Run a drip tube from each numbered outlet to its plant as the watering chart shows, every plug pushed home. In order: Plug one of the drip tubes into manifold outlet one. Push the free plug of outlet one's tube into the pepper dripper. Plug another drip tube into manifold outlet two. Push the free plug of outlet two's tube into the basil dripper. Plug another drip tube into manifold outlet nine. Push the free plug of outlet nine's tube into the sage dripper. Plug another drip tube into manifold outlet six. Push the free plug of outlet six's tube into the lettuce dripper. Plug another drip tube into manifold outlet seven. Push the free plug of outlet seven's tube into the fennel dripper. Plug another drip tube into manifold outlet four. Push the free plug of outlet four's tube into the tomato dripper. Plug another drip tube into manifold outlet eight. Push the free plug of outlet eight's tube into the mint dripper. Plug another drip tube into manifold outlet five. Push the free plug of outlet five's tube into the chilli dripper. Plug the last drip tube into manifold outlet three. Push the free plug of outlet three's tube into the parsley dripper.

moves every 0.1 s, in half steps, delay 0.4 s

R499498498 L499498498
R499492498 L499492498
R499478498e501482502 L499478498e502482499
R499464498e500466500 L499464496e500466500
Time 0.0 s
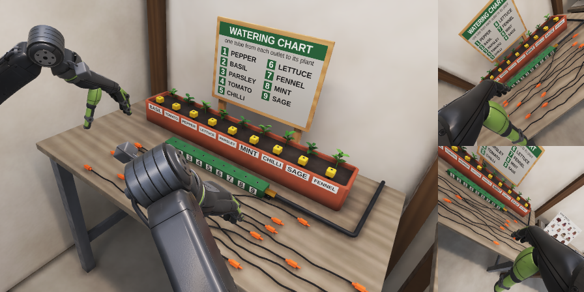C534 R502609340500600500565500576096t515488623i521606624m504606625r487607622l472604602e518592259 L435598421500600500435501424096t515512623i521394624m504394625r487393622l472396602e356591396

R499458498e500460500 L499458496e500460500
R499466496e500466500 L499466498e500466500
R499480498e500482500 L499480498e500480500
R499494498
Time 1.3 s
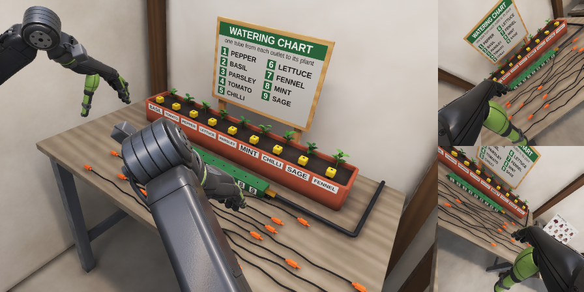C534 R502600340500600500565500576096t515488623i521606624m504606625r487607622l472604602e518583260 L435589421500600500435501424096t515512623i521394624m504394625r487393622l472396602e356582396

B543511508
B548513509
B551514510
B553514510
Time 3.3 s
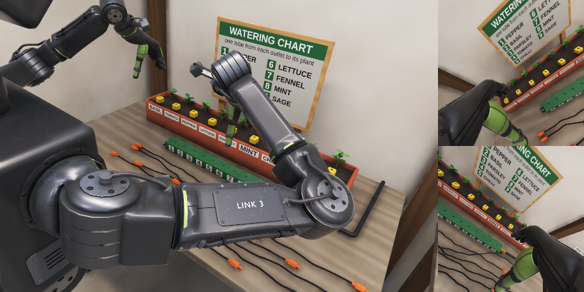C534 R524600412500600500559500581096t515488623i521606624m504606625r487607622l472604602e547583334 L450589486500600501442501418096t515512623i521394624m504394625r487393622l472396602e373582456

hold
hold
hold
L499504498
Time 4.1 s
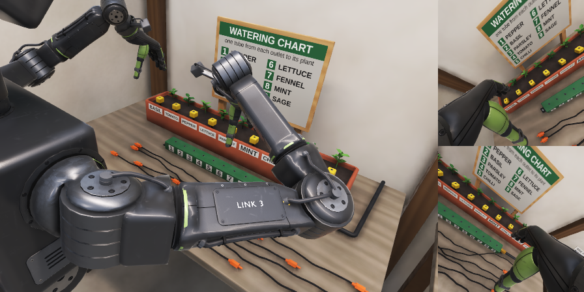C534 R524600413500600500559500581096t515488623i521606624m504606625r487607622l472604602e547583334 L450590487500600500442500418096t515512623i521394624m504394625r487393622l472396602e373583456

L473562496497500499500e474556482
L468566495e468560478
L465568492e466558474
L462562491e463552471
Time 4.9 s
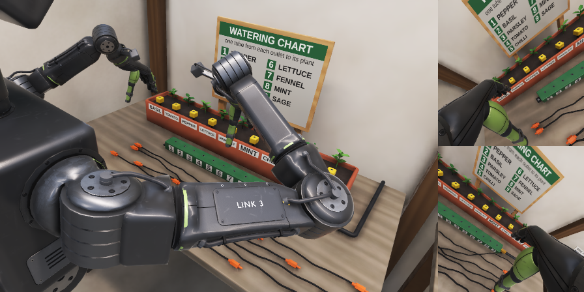C534 R524600413500600500559500581096t515488623i521606624m504606625r487607622l472604602e547583334 L440613486501600499442500419096t515512623i521394624m504394625r487393622l472396602e362603448

L484514493e489512489
L492506497501500502500
hold
hold
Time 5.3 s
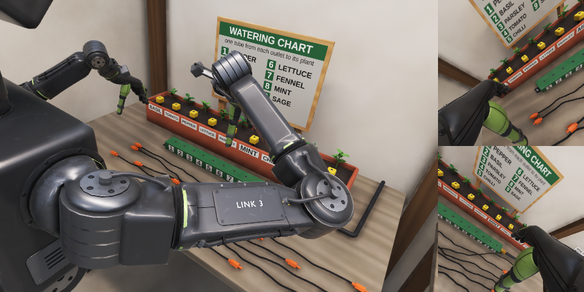C534 R524600413500600500559500581096t515488623i521606624m504606625r487607622l472604602e547583334 L433622484500600500442500418096t515512623i521394624m504394625r487393622l472396602e355610443

hold
hold
L500496496
hold
L500496496
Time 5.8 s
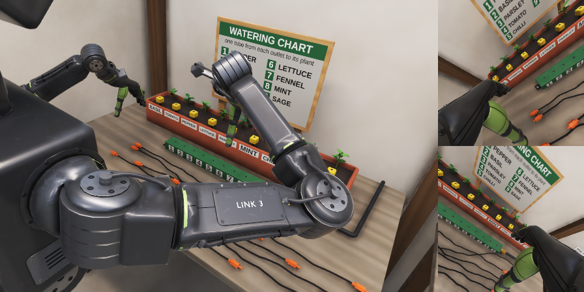C534 R524600413500600500559500581096t515488623i521606624m504606625r487607622l472604602e547583334 L432623484499600500442500418096t515512623i521394624m504394625r487393622l472396602e354610442

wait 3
R499500498
R495502498499498503500
R489504498498496505500
R481508501499496509500
R474514499499494513500e498504501
R467516498496490517500e501500497
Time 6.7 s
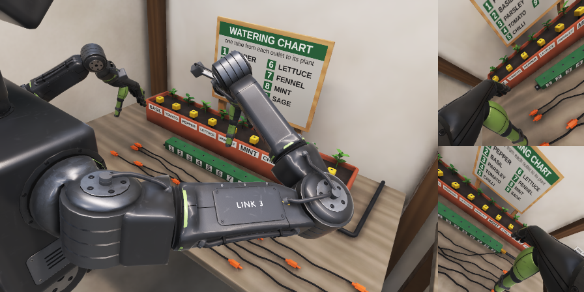C534 R524600413500600500558501581096t515488623i521606624m504606625r487607622l472604602e547583334 L432623484499600500442500418096t515512623i521394624m504394625r487393622l472396602e355610442

R461518498495490521500e501502497
R454522498495490526500e500504500
R445520496495488530500e498508501
R440520494493488533500e498510501
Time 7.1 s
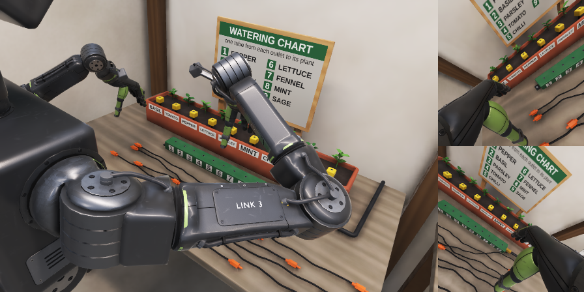C534 R519603414491600498554507584096t515488623i521606624m504606625r487607622l472604602e546584334 L432623484499600500442500418096t515512623i521394624m504394625r487393622l472396602e354610442

R432518492493490537500e498510501
R428514487491490542500e499510498
R423506485489492549500e499510498
R423500483488496552500e497516499
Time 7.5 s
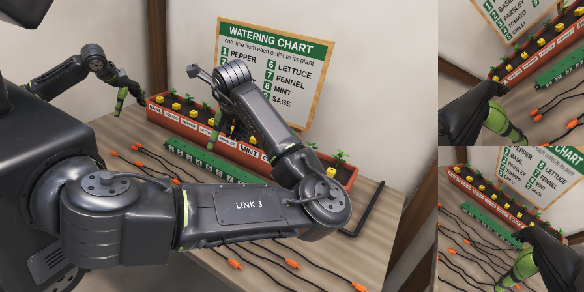C534 R507608413472596492544520587096t515488623i521606624m504606625r487607622l472604602e546585334 L432623484499600500442500418096t515512623i521394624m504394625r487393622l472396602e354610442

R420492482485498555500e497516499
R421480479483500560500e497516497
R424470480478504564500e497520497
R431460482474506566500e497518497
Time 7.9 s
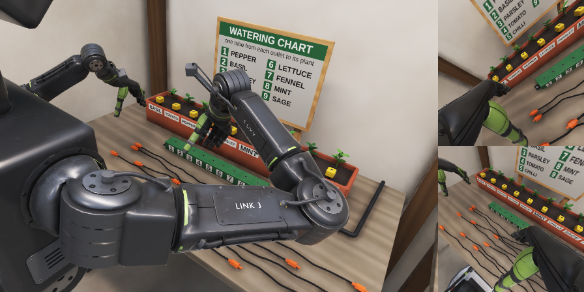C534 R490610411443580483529539587096t515488623i521606624m504606625r487607622l472604602e546588334 L432623484499600500442500418096t515512623i521394624m504394625r487393622l472396602e355611442

R439452487470508567500e495522498
R448442494467512571500e494526496
R461436500462514573500e495526493
R475434508457516572500e495524493
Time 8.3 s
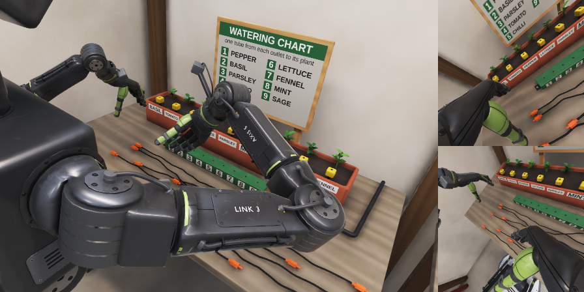C534 R471604407414544475507560580096t515488623i521606624m504606625r487607622l472604602e545592333 L432623484499600500442500418096t515512623i521394624m504394625r487393622l472396602e354610442

R490432519453518572500e495522493
R507436529449518573500e495520493
R522442541446518575500e493522494
R536450548443518574500e493524494
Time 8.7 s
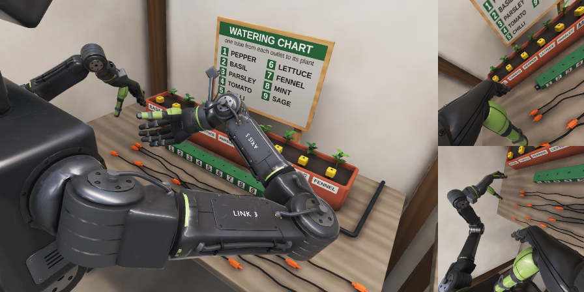C534 R461589407403487480477575562096t515488623i521606624m504606625r487607622l472604602e544597332 L432623484499600500442500418096t515512623i521394624m504394625r487393622l472396602e354610442

R549458554442518572500e493522494
R559468558440516571500e495518493
R568476559441514570500e496514495
R572482558441512568500e496512495
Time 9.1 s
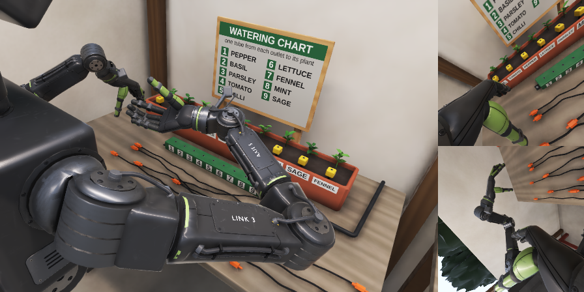C534 R464574416425434509442572538096t515488623i521606624m504606625r487607622l472604602e543601331 L432623484499600500442500418096t515512623i521394624m504394625r487393622l472396602e354610442

R574486553443508567500e497508497
R572488547447506568500e497504499
R569492544451504566500e499502503
R564492537453498566500e501500502
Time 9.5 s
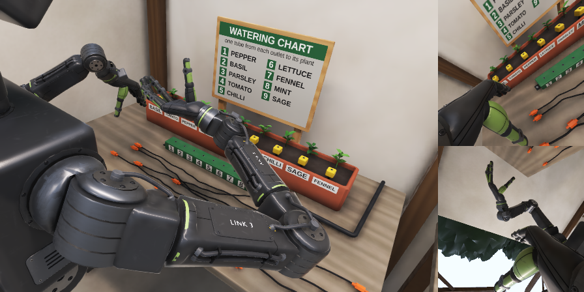C534 R479567431469419550413545520096t515488623i521606624m504606625r487607622l472604602e542604330 L432623484499600500442500418096t515512623i521394624m504394625r487393622l472396602e355610442

R557492529455494565500e501498502
R548494524458494562500e501496502
R540498519459490561500e501496502
R529504514461488558500e501498502
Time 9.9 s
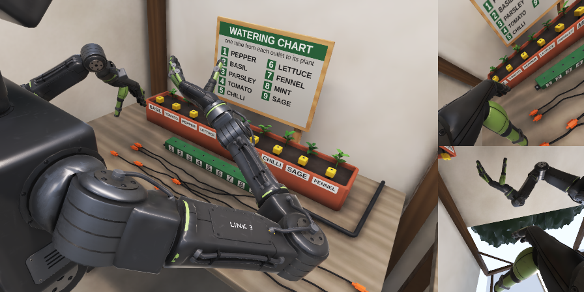C534 R496566443509440580401503513096t515488623i521606624m504606625r487607622l472604602e542604330 L432623484499600500442500418096t515512623i521394624m504394625r487393622l472396602e354610442

R521510509460486556500e500500500
R513518506461484554500e501498497
R507526502460482552500e500496496
R501532497459482550500e502498495
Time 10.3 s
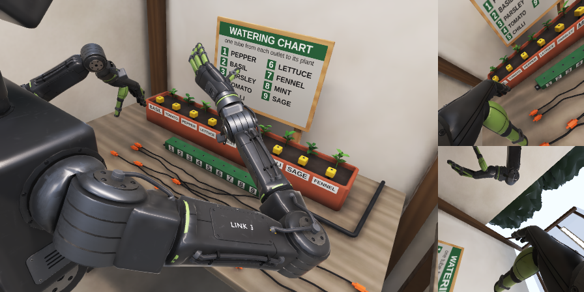C534 R507568449523477595409461513096t515488623i521606624m504606625r487607622l472604602e542603330 L432623484499600500442500418096t515512623i521394624m504394625r487393622l472396602e354610442

R495538491459482548500
R489544487459482544500e501500491
R487548484460482541500e501504491
R486548480463482538500e502502489
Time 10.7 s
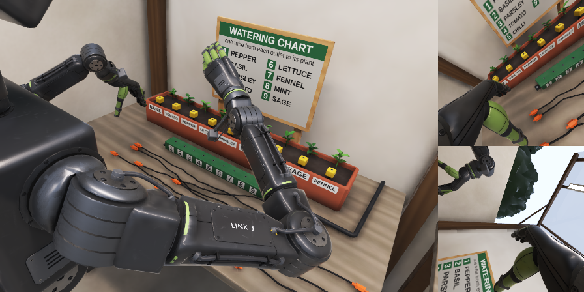C534 R509574451513515598430432520096t515488623i521606624m504606625r487607622l472604602e543602330 L432623484499600500442500418096t515512623i521394624m504394625r487393622l472396602e354610442

R484548476464482535500e502502489
R482544475466482533500e500504489
R481542473467484530500e500504489
R483536472472484526500e501502491
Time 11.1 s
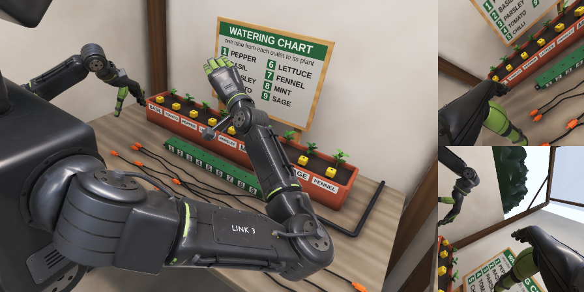C534 R506586448489545589451420535096t515488623i521606624m504606625r487607622l472604602e543602327 L432623484499600500442500418096t515512623i521394624m504394625r487393622l472396602e354610442

R485532474475486523500
R489524477478488521500
R489518478481490518500
R490514480484492515500e502498493
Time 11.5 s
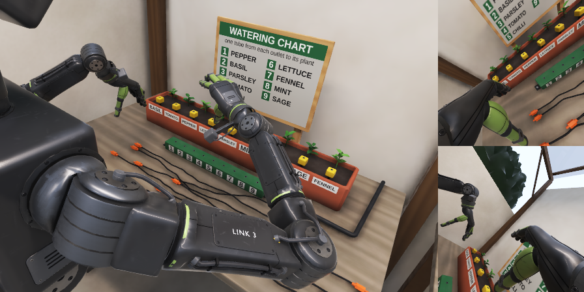C534 R501596442466560572466420550096t515488623i521606624m504606625r487607622l472604602e544603324 L432623484499600500442500418096t515512623i521394624m504394625r487393622l472396602e354610442

R492510484489494511500e502496495
R496504489492496507500
R497504493495496504500
R499500496499498503500
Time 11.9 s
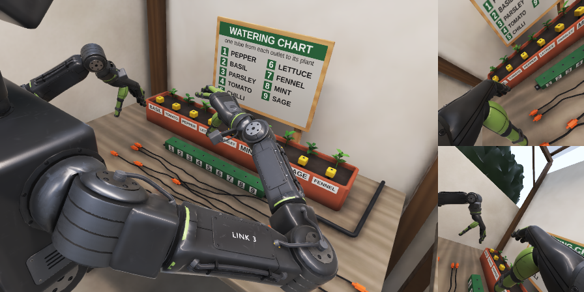C534 R498602437451564559473424560096t515488623i521606624m504606625r487607622l472604602e544604323 L432623484499600500442500418096t515512623i521394624m504394625r487393622l472396602e354610442

hold
hold
hold
hold
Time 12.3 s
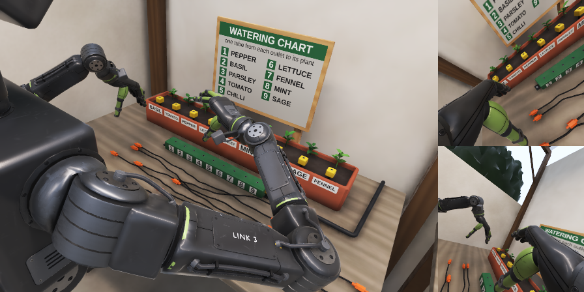C534 R497604435446564554475426563096t515488623i521606624m504606625r487607622l472604602e544604322 L432623484499600500442500418096t515512623i521394624m504394625r487393622l472396602e354610442

R499496496
R498496494
hold
hold
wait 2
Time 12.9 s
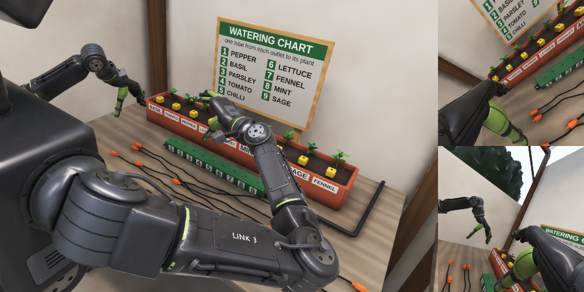C534 R497603434446564554475426563096t515488623i521606624m504606625r487607622l472604602e544604322 L432623484499600500442500418096t515512623i521394624m504394625r487393622l472396602e355610442

Re489524504
R499496498e478546509
Re472554511
Re468554512
Re463554516
Re459554520
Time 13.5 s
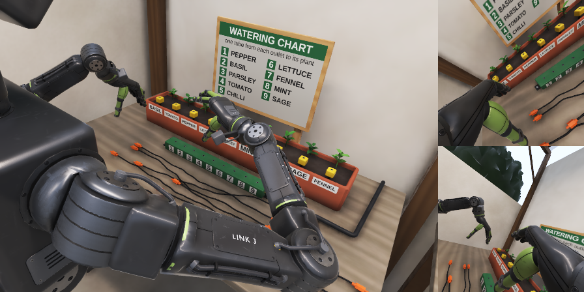C534 R497603434445564554475426563096t515488623i521606624m504606625r487607622l472604602e541609323 L432623484499600500442500418096t515512623i521394624m504394625r487393622l472396602e354610442

Re454554524
Re451552528
R501498497e450548530
Re465530520
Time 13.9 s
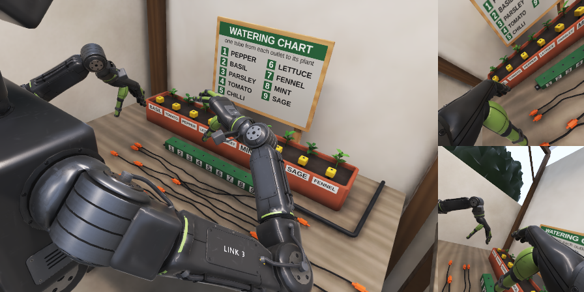C534 R497603434445564554475426563096t515488623i521606624m504606625r487607622l472604602e534620326 L432623484499600500442500418096t515512623i521394624m504394625r487393622l472396602e354610442

hold
hold
hold
hold
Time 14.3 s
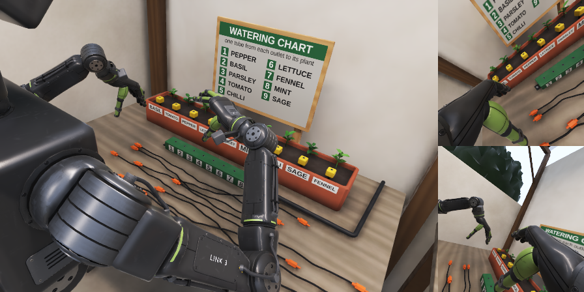C534 R497603434445564554475426563096t515488623i521606624m504606625r487607622l472604602e524630331 L432623484499600500442500418096t515512623i521394624m504394625r487393622l472396602e355610442

hold
Li499500500m500510500r500504501
Li497500500m500534493r500524499l501512505
Li495500500m501555471r501558481l505543504
Li495500500m502550457r502560455l507563481
Lm502529461r503540449l506551455
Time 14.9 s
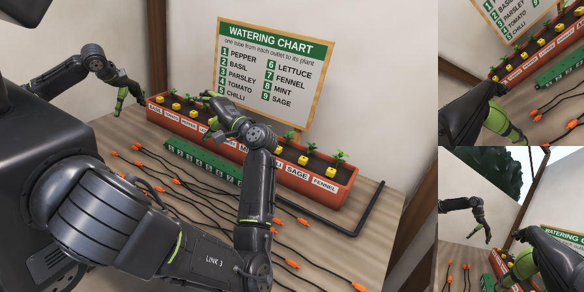C534 R497603434446564554475426563096t515488623i521606624m504606625r487607622l472604602e524630331 L432623484499600500442500418096t515512623i521394624m504394625r487393622l472396602e354610442

Lm501509478r502512463l502524457
Ll500502476
Lm500500494r500500495l501500494
Lr500500498l501500496
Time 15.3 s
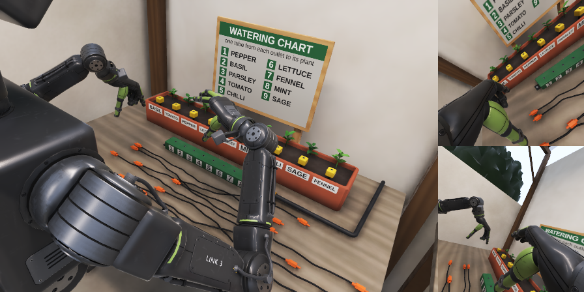C534 R497603434446564554475426563096t515488623i521606624m504606625r487607622l472604602e524630331 L432623484499600500442500418073t515512623i516395624m505452592r489456592l477450598e354610442

Ll501500498
Ll500500498
Ll500499499
Ri499500500m500487500r500495501
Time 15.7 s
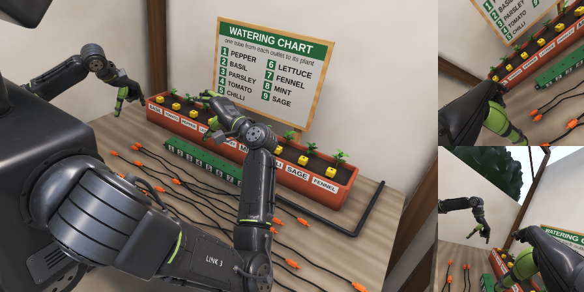C534 R497603434446564554475426563096t515488623i521606624m504606625r487607622l472604602e524630331 L432623484499600500442500418072t515512623i515395624m506456576r490460567l479462563e354610442

Ri496500500m500461491r500472499l501485506
Ri495500500m501443468r501440477l505454502
Ri495500500m502452453r502440452l507436478
Rm502475459r504464447l506451454
Rr503491466l504479458
